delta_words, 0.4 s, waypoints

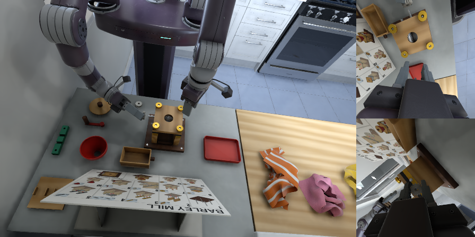R -61 620 411, 84 25 -48, 2 87 50, 30. L 116 491 377, 0 100 0, 55 0 84, 34. Base. Camera 716, 12 83 55, 99 -15 0

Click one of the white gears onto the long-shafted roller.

R right 16 up 1 near 1 tipaway 0 close 10 L right 0 B500500500
